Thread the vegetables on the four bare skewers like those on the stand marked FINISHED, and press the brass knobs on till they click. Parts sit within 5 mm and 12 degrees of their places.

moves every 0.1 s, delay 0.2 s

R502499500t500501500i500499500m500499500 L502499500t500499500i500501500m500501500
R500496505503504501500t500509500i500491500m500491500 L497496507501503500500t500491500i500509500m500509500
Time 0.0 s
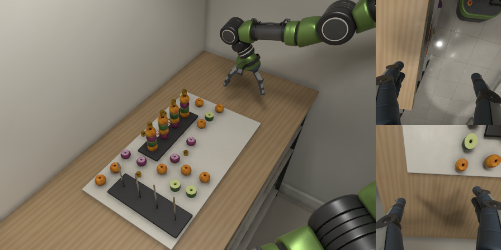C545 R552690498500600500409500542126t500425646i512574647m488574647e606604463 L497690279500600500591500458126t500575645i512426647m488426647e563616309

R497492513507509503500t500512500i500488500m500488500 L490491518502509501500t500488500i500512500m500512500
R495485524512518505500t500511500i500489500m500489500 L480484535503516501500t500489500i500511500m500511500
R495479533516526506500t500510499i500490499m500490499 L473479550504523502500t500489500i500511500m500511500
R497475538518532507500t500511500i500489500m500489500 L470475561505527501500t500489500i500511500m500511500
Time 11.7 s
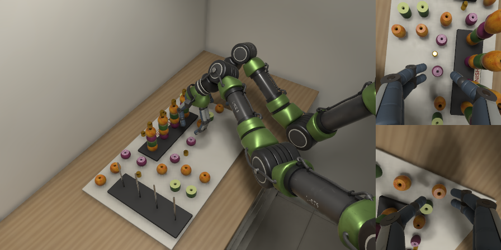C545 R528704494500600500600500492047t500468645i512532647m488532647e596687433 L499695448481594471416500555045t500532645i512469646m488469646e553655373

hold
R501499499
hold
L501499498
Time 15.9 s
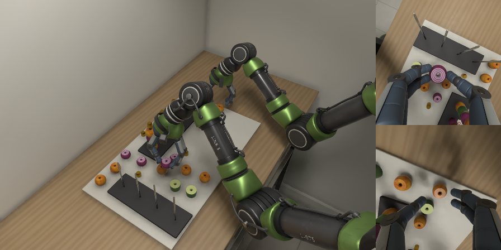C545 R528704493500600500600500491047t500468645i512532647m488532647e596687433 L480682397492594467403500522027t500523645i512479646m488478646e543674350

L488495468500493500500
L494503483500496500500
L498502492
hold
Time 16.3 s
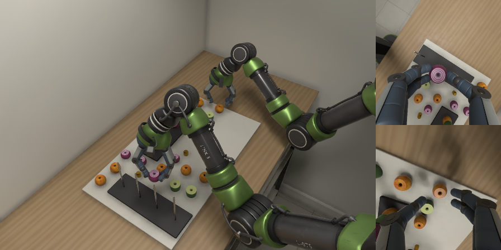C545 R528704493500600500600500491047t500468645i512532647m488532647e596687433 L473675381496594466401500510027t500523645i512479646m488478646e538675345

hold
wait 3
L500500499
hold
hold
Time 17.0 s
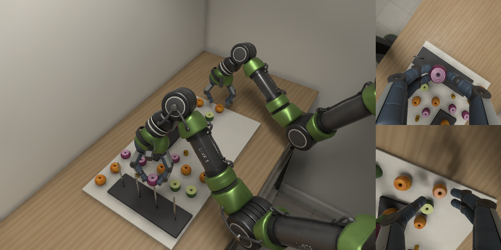C545 R528704493500600500600500491047t500468645i512532647m488532647e596687433 L472676379497594466400500509027t500523645i512479646m488478646e538675344

hold
R501506499 L500503499
R501513499 L500508499
R501522499 L500521498
R501525499t500504500i500496500m500496500 L501532498
R501521499t500505500i500495500m500495500 L501545498
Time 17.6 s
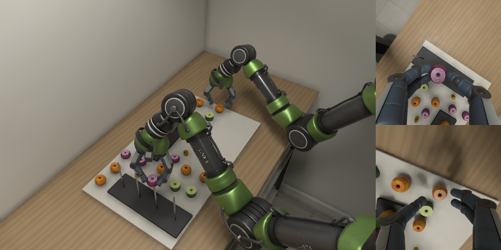C545 R528707493500600500600500491047t500468645i512532647m488532647e596687432 L472678379497594466400500509027t500523645i512479646m488478646e538675344

R501513499i500495500m500495500 L500553499
Rt500505500i500495500m500495500 L500558499
Rt500505500i500495500m500495500 L500557498
Rt500505500i500495500m500495500 L501548498
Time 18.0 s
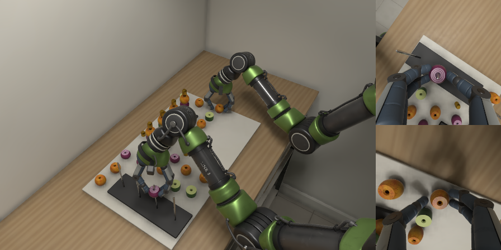C545 R528714494500600500600500491038t500472645i512527647m488527647e598688430 L472693379497594466400500509027t500522645i512479646m488478646e542680340

Rt500505500i500495500m500495500 L501536498t500495499i500505499m500505499
Rt500499500i500495500m500501500 L501522499t500498500i500502500m500502500
R500498498t500503499i500498499m500498499 L500511499t500501500i500499500m500499500
R500493498t500506498i500497499m500495499 L500502499t500502500i500498500m500498500
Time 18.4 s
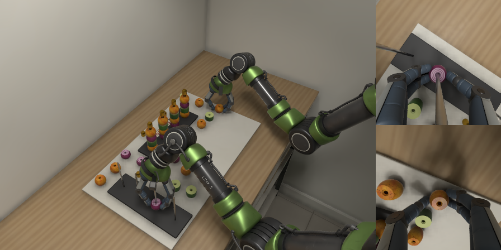C545 R528714494500600500600500491030t500476646i512523647m488524647e598689430 L472708379497594466400500509027t500522645i512479646m488478646e546684335

R499487497t500509497i500496498m500494498 L500493499t500503500i500496500m500496500
R494478487501498501500t500507498i500496499m500495499 L501479499t500504500i500496500m500496500
R488472474501495500500 L500465498t500506500i500493500m500494500
R480471457500492500500 L496452492500498500500t500506500i500495500
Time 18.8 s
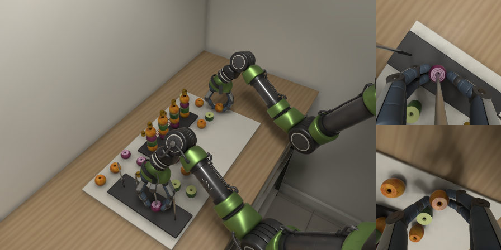C545 R528712493500600500600500491029t500477645i512523647m488524647e598688431 L472710379497594466400500509031t500524645i512476647m488476647e546685335

R474474446500491500500i500495499m500494499 L490446483500495500500
R470478440500490500500 L482451469500490500500
R469480438500489500500 L475461457500487499500i500499500m500499500
R469480438499489500500m500494498 L470470449500484499500
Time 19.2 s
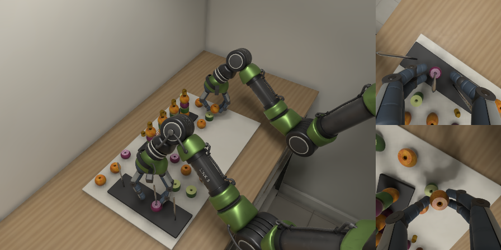C545 R521703479500600501600500500029t500477645i512523647m488524647e595688428 L470694376498594466400500506044t500531645i512470647m488470647e543682337

R470480438499489500500t500507498 L468476446499483500500
R470480438499490500500i500494498m500493498 L467478445499482500500
R470480438500489500500t500508498 L467479444499482500500
R470480438500489500500 L467478444500482500500
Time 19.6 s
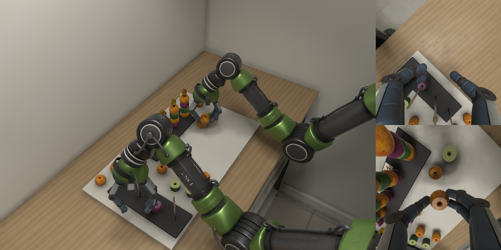C545 R511696458500600500599500513029t500477645i512522647m488524647e590688422 L461684359505594467401500487045t500532645i512470647m488469647e534678335

R469479438500489500500 L468479446500483501500
R470480438499490500500 L473482454500486501500
R470480438499490501500 L479486464500489500500
R470480439499489501500 L488492479
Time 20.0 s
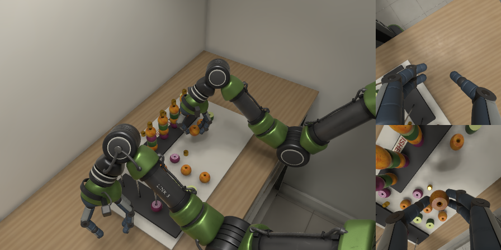C545 R500689436500600501597500525028t500477645i512522646m488524647e583686416 L449677340512594468406500466045t500532645i512470647m488469647e524673330

R470480439500489501500 L495495490499497500500
R470480439500489500500
R471480439500489500500
R471480439499489500500 L502499500500500501500
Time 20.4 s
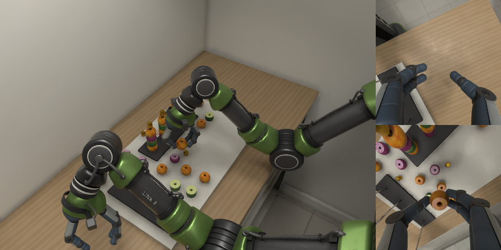C545 R491684418500600500593500536028t500477645i512522646m488524647e574682409 L445674333514594469409501459045t500532645i512470647m488469647e518670327

R471480439499490501500
R470480439499490501500
R471482442500490501500
R478493454500492500500
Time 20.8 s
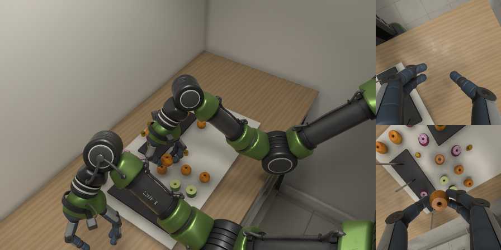C545 R480676394500600500587500549028t500477645i512522646m488524647e564675401 L445674333514594469409500459045t500532645i512470647m488469647e518670327

R486504470500494500500
R494508486 L501499501
hold
hold
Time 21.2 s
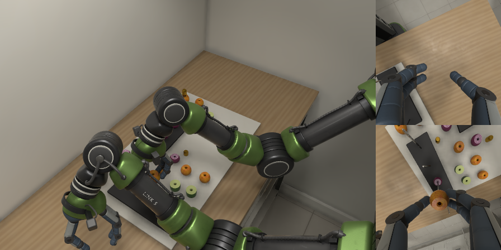C545 R472675378500600501582499557028t500477645i512522646m488523647e557669393 L445674332514594469409500459045t500532645i512470647m488469647e518670327

hold
hold
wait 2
R502499501 L502499501
R502499502
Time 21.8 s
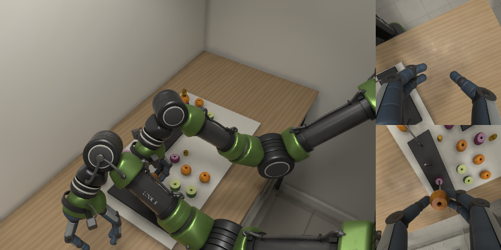C545 R472676378500600500582500557028t500477645i512522646m488524647e557669393 L445674333514594469409500459045t500532645i512470647m488469647e518670327

L502499502
L502499501
hold
hold
R502503501
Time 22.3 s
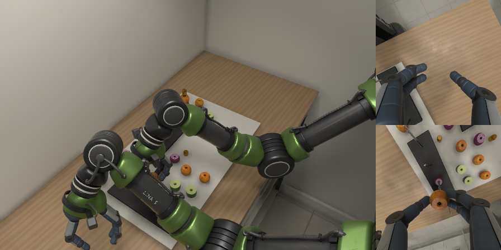C545 R472676378500600500582500557028t500477645i512522646m488524647e557669393 L445674333514594469409500459045t500532645i512470647m488469647e518670327

R502508502
R502518502
R502527501
R502537500
R501543500
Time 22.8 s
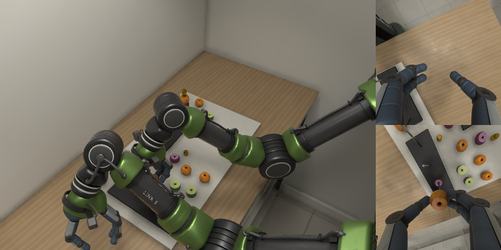C545 R472678378500600500582500557028t500477645i512522646m488523647e559670393 L445674333514594469409500459045t500532645i512470647m488469647e518670327

R501546500
R501546500
R502539501
R502529501t500506499i500495499m500494499
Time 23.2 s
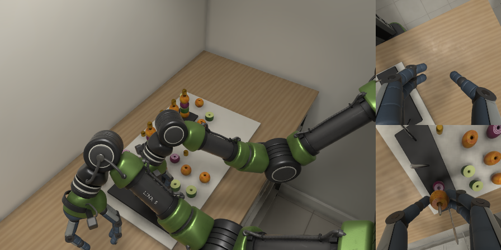C545 R472692378500600500582500557028t500477645i512522646m488524647e564675394 L445674333514594469409500459045t500532645i512470647m488469647e518670327

R502518501t500502500i500498500m500498500
R501509500t500499500i500501500m500501500
R501501500t500498500i500502500m500502500
R501493500t500497500i500504500m500504500 L502499502
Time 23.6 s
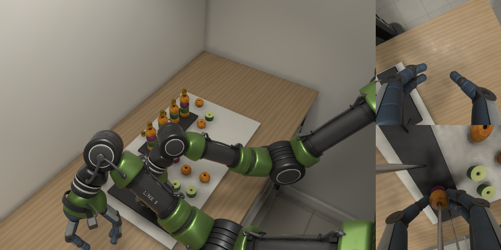C545 R472704379500600500582500557030t500476645i512523647m488524647e568678394 L445674333514594469409500459045t500532645i512470647m488469647e518670327

R502479502t500496500i500505500m500504500 L506499511500502500500
R504466507500501501500t500494500i500506500m500505500 L512499523500505500500
R509462524500502500500t500495500i500505500 L518500537500508500500
R514467543500504500500 L523501548500510500500
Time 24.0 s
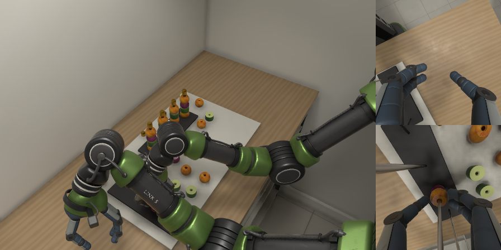C545 R472703379500600500582500557036t500473645i512526647m488527647e567678394 L446674334514594469409500459045t500532645i512470647m488469647e519670327

R519475558500505500500t500498500 L525501554500511500500
R521481564499505500500 L526501556500511500500
R521484566500505500500 L526501555500511500500
R521485565500505500500t500499500i500501500m500501500 L525501554500511500500
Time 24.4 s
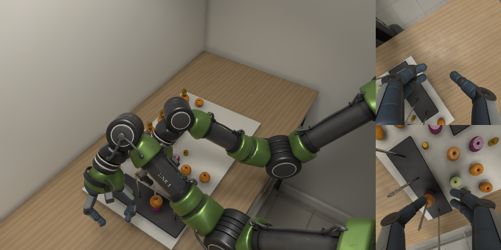C545 R476690393499600500585501553045t500468645i512531647m488530647e566678399 L453675351510594467404500471045t500532645i512470647m488469647e523671334

R521485565500505500500 L525502553500511500500
R522486565500505499500 L525503553501511500500
R521486565500506499500 L525504554501511500500
R521485565501506500500 L525506554501511500500
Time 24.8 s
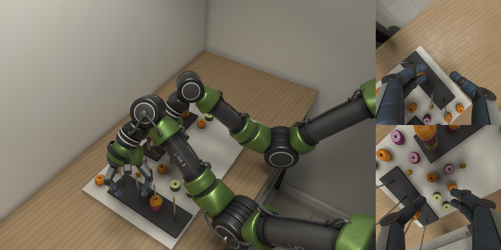C545 R482686413499600500587501549046t500468645i512531647m488531647e569678409 L459675368506594466402500482045t500532645i512470647m488469647e528670342

R521485564501505500500 L525509553500511500500
R521485564501505500500 L525513551500511500500
R521485564500505500500 L524518550500511500500
R521485564500505500500 L523521549501511500500
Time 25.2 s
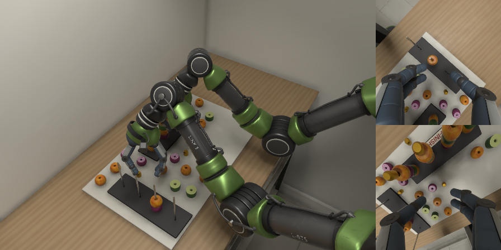C545 R489681439499600500591501543047t500467645i512531647m488531647e570677419 L468678389501594465400500497045t500532645i512470647m488469647e534668350

R521485564500505500500 L522523548501511500500
R521486564501506499500 L522524547501510500500
R520487564501506500500 L523525547501510500500
R521490564501506500500 L523526547501510500500
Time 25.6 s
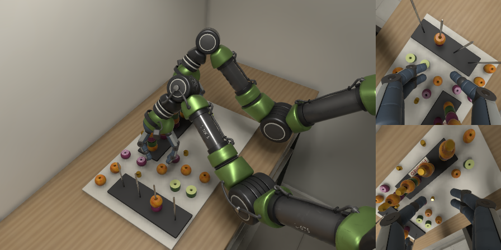C545 R496676462499600499593501537047t500467645i512531647m488531647e571674431 L475685407496594466401500510045t500532645i512470647m488469647e539666356

R520501562500505500500 L522528545501510500500
R519514559500505500500 L519530541501509500500
R517533551500504500500 L514530528501507500500
R514546542501503500500 L507528514
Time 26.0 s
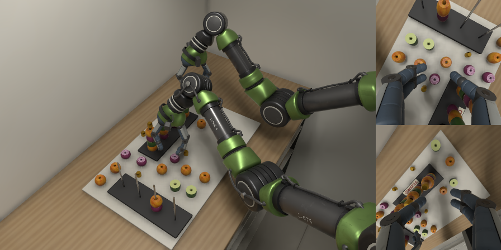C545 R502674484500600499595501531047t500467645i512531647m488531647e573668442 L483695423493594466402500522045t500532645i512469647m488469647e544663363

R512556533501503500500 L503519503
R509558526
R507552517501502500500
R504541508
